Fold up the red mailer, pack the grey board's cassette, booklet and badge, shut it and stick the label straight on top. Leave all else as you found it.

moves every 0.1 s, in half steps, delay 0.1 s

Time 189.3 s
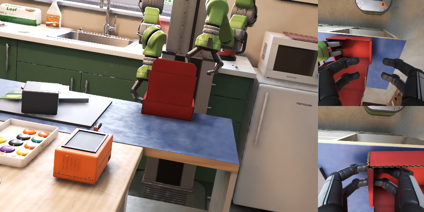C516 R499604602500598480600499496004t518490630i518510630m482509630r482489630e495549691 L555569607491598484599508493047t518531631i518468630m482468630r482531630e587540681

R458500436498504500500e493490438 L607516515508504498500
R458500436499504502500e491490438 L607516517506504499500e512500514
R458500438499504502500 L607516517506504499500e516492525
R464500443498504500500 L607516517506504499500e513488521
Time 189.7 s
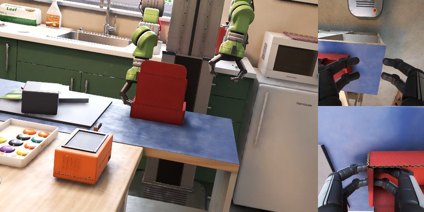C516 R490604587498598480600500493004t518490630i518510630m482509630r482489630e493546677 L578572610490599489599509490047t518531631i518468630m482468630r482531630e592540687

R470500454498504500500 L605516516508504498500e508490508
R482500476 L594516516508504498500e506492501
R494500493e498504492 L577510512e506488501
L546506510501502498500e501492498
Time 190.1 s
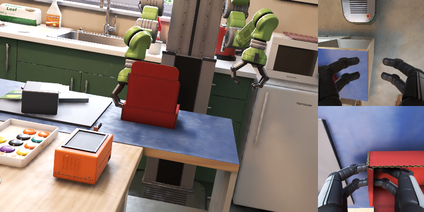C516 R486604581498598480600500491004t518490630i518510630m482509630r482489630e492543671 L598576613490599494599510488047t518531631i518468630m482468630r482531630e593538689

Le501498498
hold
hold
hold
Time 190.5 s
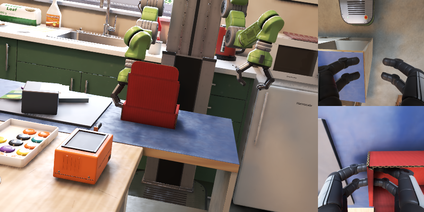C516 R486604581498598480600500491004t518490630i518510630m482509630r482489630e492544671 L600576613491599494599509487047t518531631i518468630m482468630r482531630e593538689

R500500502500500500500
hold
L499496504
hold
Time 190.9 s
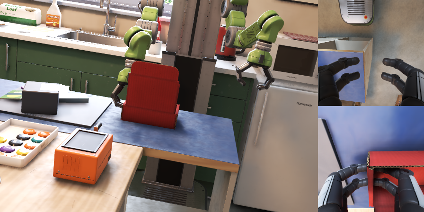C516 R486604581498598480600500491004t518490630i518510630m482509630r482489630e492544670 L600576614491599494599509487047t518531631i518468630m482468630r482531630e593538689

hold
hold
R500502500500502500500t500507496i500488493m500486492r500514492
R500504498500504500500t500502499i500497498m500496498r500504498
R500504500498504500500t500499500i500501500m500501500r500499500
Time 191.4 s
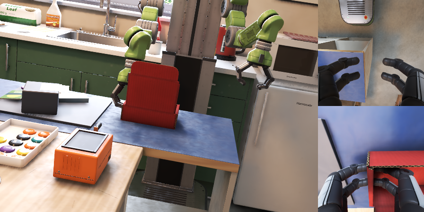C516 R486605580498598480599500490004t518489630i518510630m482509630r482489630e492544670 L600575614491599494599509487047t518531631i518468630m482468630r482531630e593537689

Rt500498500
R500502502t500498500i500502500m500502500r500498500
R500498502t500498500i500503500m500502500r500497500
R500486502t500493500i500508500m500509500r500493500
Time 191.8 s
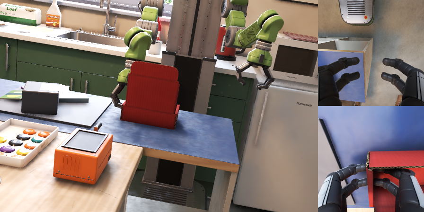C516 R486605580498598479599500489009t518487630i518512630m482512631r482486630e492544670 L600576614491599494599509487047t518531631i518468630m482468630r482531630e593538689

R500472502t500488501i500513500m500516499r500488500
R500460502500500500500t500484501i500516501m500518500r500484501
R500448502t500484504i500518506m500518505r500482507
R498428507t500486509i500515511m500514511r500481514
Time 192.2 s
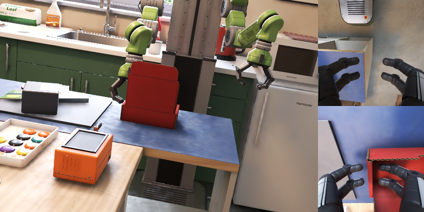C516 R486597580498598479599500489041t518471632i518528632m482529631r482471632e492542670 L600575614491599494599508487047t518531631i518468630m482468630r482531630e593537690

R492416516502500500500t500484514i500515513m500514514r500485513
R477424542508500498500t500484511i500517510m500517511r500484509
R461444569514500499500t500483506i500520506m500520506r500482504
R452458584516502498500t500480502i500521503m500520502r500480502
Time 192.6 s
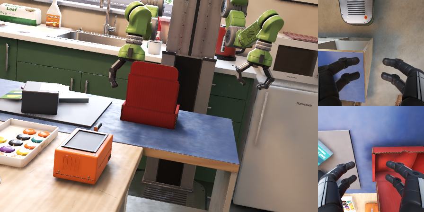C516 R481581589498599483599500489082t518451646i518549645m482550646r482450646e491539674 L600576614491599494599509487047t518531631i518468630m482468630r482531630e593537689

R452466590518502498500t500479501i500521501m500520501r500479501
R450470590518500500500t500486500i500515500m500515500
R453470585516500500500t500491500
R459474576516502498500
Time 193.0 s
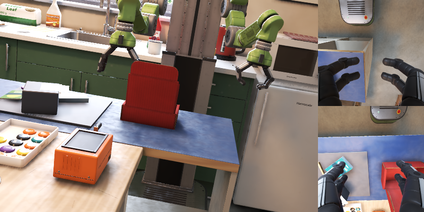C516 R471574608499600494599500488123t518431647i518570646m482570646r482429647e489536683 L600575614491599494599509487047t518531631i518468630m482468630r482531630e593537689

R467480561514502499500t500498500
R482490535e499474515 Le500502500
R493498514t500501500
hold
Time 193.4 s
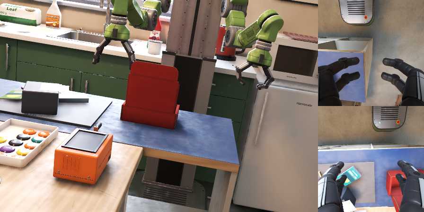C516 R466571616500600499599500488126t518429647i518571646m482571646r482429647e488531687 L600575614491599494599508487047t518531631i518468630m482468630r482531630e593538689

hold
hold
R500498502
R501496504
R499496506
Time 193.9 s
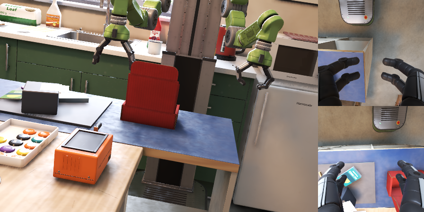C516 R466571616500600500599500488125t518429647i518571646m482571646r482429647e488531687 L600575614491599494599508487047t518531631i518468630m482468630r482531630e593538689

R499498506
hold
hold
R500498502
B504494500
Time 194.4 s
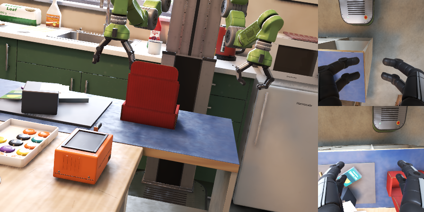C516 R466571617500600500599500488125t518429647i518571646m482571646r482429647e488531687 L600575614491599494599508487047t518531631i518468630m482468630r482531630e593538689

B512484501
B521472501
B527462501
L484500494501500498500 B532456502
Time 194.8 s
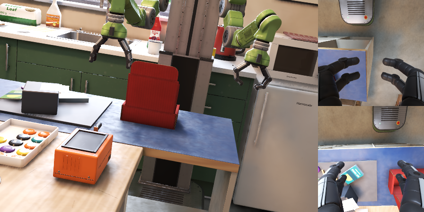C516 R459570613499600499599501488125t518429647i518571646m482571646r482429647e477531681 L593575610490599494599509487047t518531631i518468630m482468630r482531630e582538683

B534453502
B533455502
B528461502
B522469501
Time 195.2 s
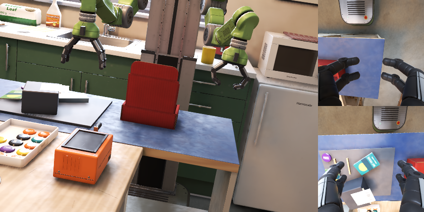C516 R435572598501600500599499488125t518429647i518571646m482571646r482429647e456531669 L569576596492600495599508488047t518531631i518468630m482468630r482531630e561538672

B515480500
B506492500
hold
hold
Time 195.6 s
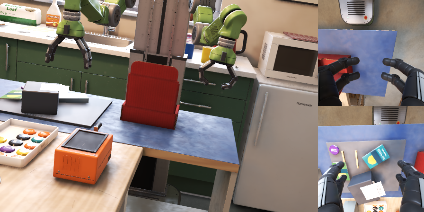C516 R428571595500600500599500488125t518429647i518571646m482571646r482429647e451531666 L562576593491599495599508488047t518531631i518468630m482468630r482531630e555538669

hold
hold
hold
hold
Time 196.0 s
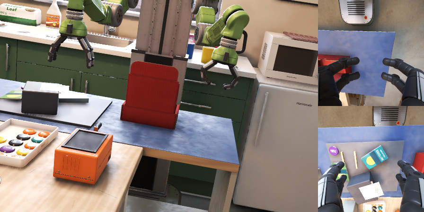C516 R430571595500600500599500488125t518429647i518571646m482571646r482429647e450531666 L563576593491599494599508488047t518531631i518468630m482468630r482531630e555538668

hold
hold
hold
R508532500500478500500 L502500501t500502502i500497504m500497504r500504504
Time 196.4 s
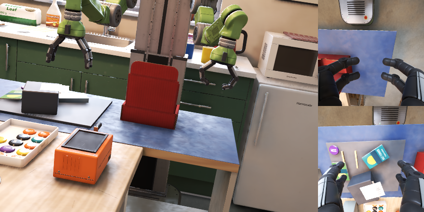C516 R429571595500600500599500488125t518429647i518571646m482571646r482429647e450531666 L562576593491599494599508488047t518531631i518468630m482468630r482531630e555538669

R514568497500456500500 L502500500t500506508i500492511m500492511r500509511
R515582494500450500500 L501502498t500512515i500487515m500488515r500513515
R513582495498450500500 L501502498t501518513i500484512m500484512r500517512
R514578499498450500500 L504500501t501520508i500483506m500483507r500517506
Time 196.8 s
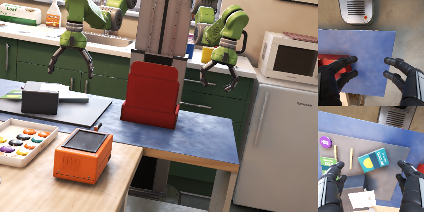C516 R432585594500600501598500518125t518429647i518571646m482571646r482429647e451538667 L563576592491599495599508488067t518540642i518457643m482457642r482543643e555538668

R514568499498454500500 L505500503498502500500t500520502i500482502m500482502r500518502
R510542500498472500500 Lt500519500i500482500m500482500r500518500
Lt500515500i500482500m500482500r500518500
hold
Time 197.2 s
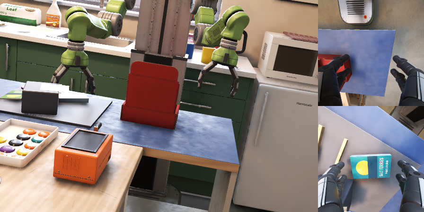C516 R434597593500600500590500543125t518429647i518571646m482571646r482429647e452541668 L564576592491599494599508487113t518565647i518436647m482436647r482564647e555538668

Lt500507500
hold
hold
R499522504500504500500t500502500i500496500m500496500r500502500
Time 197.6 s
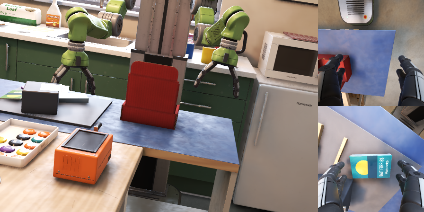C516 R434597593500600500590500543125t518429647i518571646m482571646r482429647e452541668 L564576592491599494599508487126t518574647i518426647m482426647r482574646e556538668

R497540505498506500500t500508500i500491500m500491500r500508500 Lt500499500
R497528503498504500500t500512500i500487500m500487500r500511500
R499508502i500489500m500489500r500511500
Rt500507499i500495500m500495500r500504499
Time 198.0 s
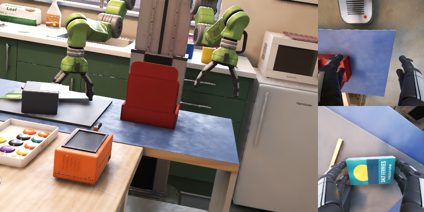C516 R433602593500600500591500540107t518438647i518561646m482561646r482438647e452543669 L564576592491599494599508487126t518574647i518426647m482426647r482574646e555538668

Rt500497501i500496501m500495501r500502501
Rt500503502i500487502m500486502r500511502
Rt500510503i500478502m500478502r500520503
Rt500514502i500478501m500478501r500524502
Rm500479501
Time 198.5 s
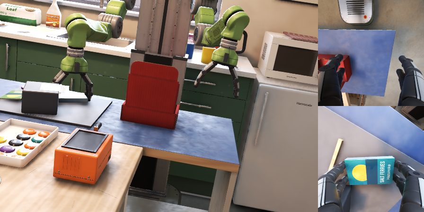C516 R433603594500600499591501540104t518437647i518557647m482558647r482438647e452543669 L564576592491599494599508487126t518574647i518426647m482426647r482574646e555538668

R500494502r500524502
R500486502
R500476502
R500472502
R500480502 L500498502
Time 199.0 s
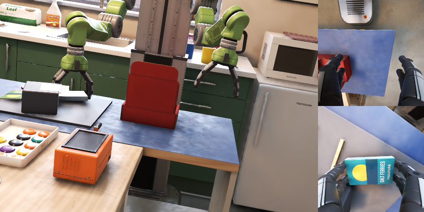C516 R434599594500600499591501541104t518438647i518557647m482558647r482439647e452542669 L563576592491599494599508487126t518574647i518426647m482426647r482574646e555538668

hold
hold
hold
hold
R533484498500516500500
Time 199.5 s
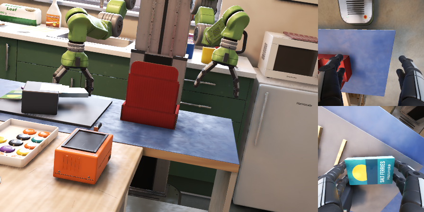C516 R434598594500600499591501541104t518438647i518557647m482558647r482439647e452542669 L564576592491599494599508487126t518574647i518426647m482426647r482574646e556538668

R565468495500530500500
R583460494500538500500
R589460495500540498500
R591458494500542498500
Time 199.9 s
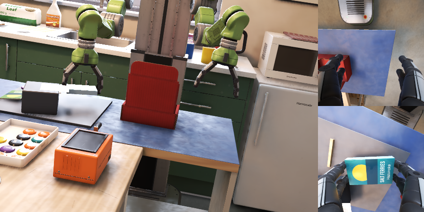C516 R448591592499600499598501519104t518438647i518557647m482558647r482439647e455541668 L564576592491599494599508487126t518574647i518426647m482426647r482574646e556538668

R591460493501540498500
R593468492501532498500
R595480492500522498500
R598494489500512498500
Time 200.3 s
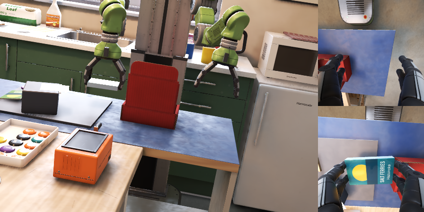C516 R468584590499600500600501492104t518438647i518557647m482558647r482439647e459540664 L564576592491599494599508487126t518574647i518426647m482426647r482574646e556538668

R600500488
R598504489e530496472
R596508487e534492469
R594510481
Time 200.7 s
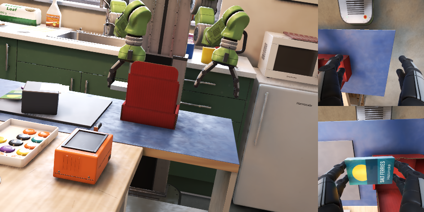C516 R489585587499600500599501488104t518438647i518557647m482558647r482439647e466539657 L564576592491599494599508487126t518574647i518426647m482426647r482574646e556538668

R588514473
R566530459
R540550451
R516562465
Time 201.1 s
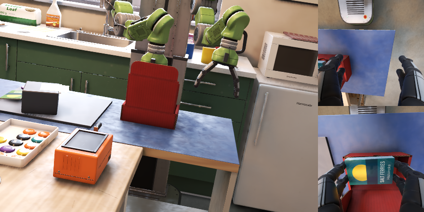C516 R506590580499600500599501489104t518438647i518558647m482558647r482439647e474538647 L564576592491599494599508487126t518574647i518426647m482426647r482574646e556538668

R503562485
R498550499
R497532503
R497516503
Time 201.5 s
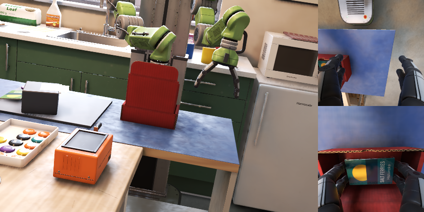C516 R508602576499600500599501489104t518438647i518557647m482558647r482439647e475540646 L564576592491599494599508487126t518574647i518426647m482426647r482574646e555538668

R496504501
hold
hold
hold
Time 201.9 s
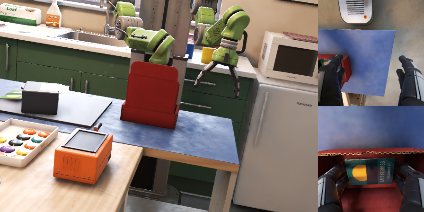C516 R508604576500600500599500489104t518438647i518557647m482558647r482439647e475540646 L564576592491599494599509487126t518574647i518426647m482426647r482574646e556538668

hold
hold
R497498503
hold
hold
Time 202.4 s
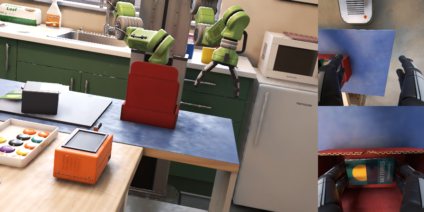C516 R507604576500600499599500489104t518438647i518557647m482558647r482439647e474541646 L564576592491599494599509487126t518574647i518426647m482426647r482574646e556538668

R498498500
hold
R499500502t500506501i500490501m500490501r500512502
R499502502t500501500i500500501m500500501r500500501
Rt500499500i500501500m500501500r500499500
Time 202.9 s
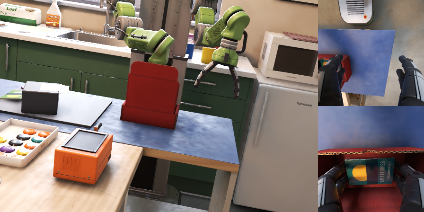C516 R507604576500600500599500489105t518437647i518558647m482558647r482438647e474540646 L564576592491599494599509487126t518574647i518426647m482426647r482574646e556538668

Rt500498500i500501500m500501500r500499500
R499490502t500498500i500501500m500501500r500498500
R499468502t500498500i500502500m500502500r500498500
R499442506t500493500i500510500m500510500r500491500
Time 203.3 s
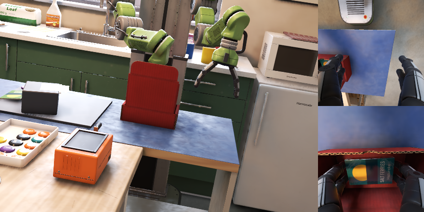C516 R507602576500600500599500489109t518435647i518560647m482561647r482436647e474540646 L564576592491599494599509487126t518574647i518426647m482426647r482574646e556538668

R499420515t500495500i500510500r500493500
R487418530r500496500
R461434551
R431456556
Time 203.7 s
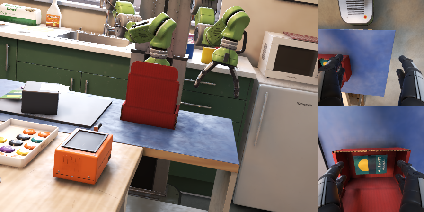C516 R505587580500600499599499489125t518429647i518570647m482570647r482429647e472538652 L564576592491599494599509487126t518574647i518426647m482426647r482574646e556538668

R410472544
R398482529
R394486519
R393488516
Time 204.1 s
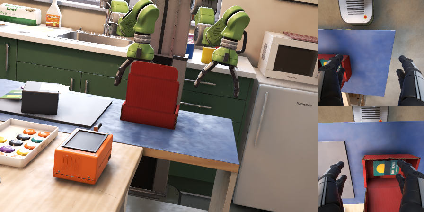C516 R486581589501600499599499489125t518429647i518571647m482570647r482429647e463539661 L564576592491599494599509487126t518574647i518426647m482426647r482574646e556538668

R392490514
R397492508501490504500
R408494502501470504500e481480507 Le500502500
R410496495500456502500
